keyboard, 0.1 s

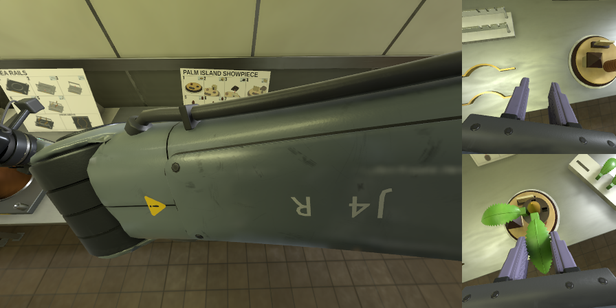R -73 353 195, 7 90 42, 99 -1 -16, 36. L -383 351 228, 14 89 43, 95 0 -30, 32. Base. Camera 635, 0 83 56, 100 0 0

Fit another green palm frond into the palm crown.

R> a1 f2 x6
